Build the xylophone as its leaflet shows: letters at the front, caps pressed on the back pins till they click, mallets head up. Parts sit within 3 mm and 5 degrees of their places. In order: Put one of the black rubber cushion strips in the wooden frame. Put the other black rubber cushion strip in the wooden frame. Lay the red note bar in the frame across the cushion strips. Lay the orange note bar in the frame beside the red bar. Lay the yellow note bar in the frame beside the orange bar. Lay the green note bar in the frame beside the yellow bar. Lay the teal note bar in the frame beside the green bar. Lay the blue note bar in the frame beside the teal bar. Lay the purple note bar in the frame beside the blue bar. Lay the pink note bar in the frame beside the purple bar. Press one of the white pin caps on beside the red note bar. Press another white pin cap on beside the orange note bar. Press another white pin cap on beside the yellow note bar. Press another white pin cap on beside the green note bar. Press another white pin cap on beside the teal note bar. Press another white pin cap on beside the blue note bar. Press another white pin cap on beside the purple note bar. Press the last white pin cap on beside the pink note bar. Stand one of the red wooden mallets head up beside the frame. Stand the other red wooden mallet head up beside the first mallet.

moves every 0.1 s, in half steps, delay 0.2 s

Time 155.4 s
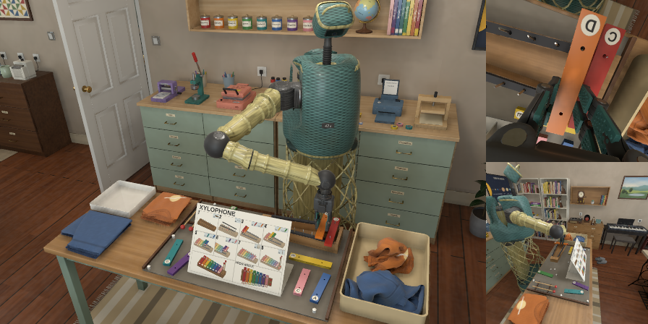C528 R578785623500600501593501464032e465693638

R501514498
R501514498
R501514498
R501514498
R501512498500500500510
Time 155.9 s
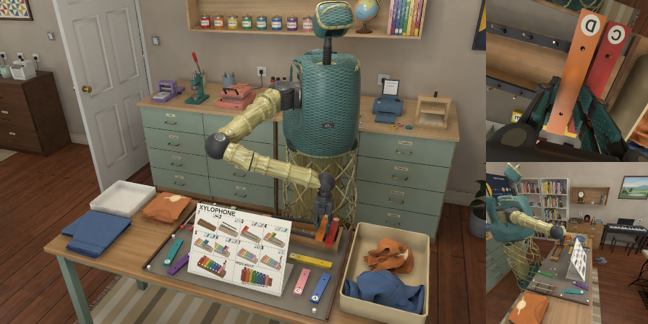C528 R578788623500600501593501464032e466694638

R501508498500500500509
hold
hold
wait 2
R501486496
R500468496500496500518e487476506
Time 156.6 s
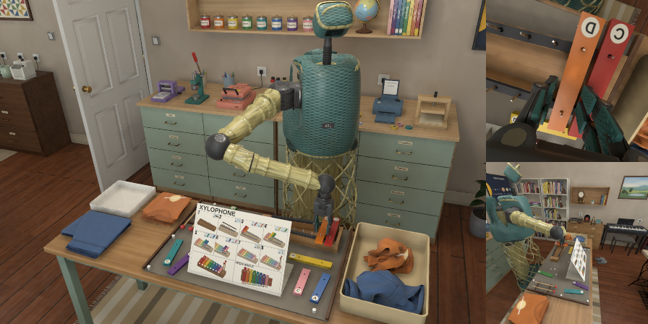C528 R578790623500600501593501463041e466695638

R493454485500482500500e482464508
R485446471502466501500e482452508
R480446452502450501500
R473452436500436500500
R467466430500428500500
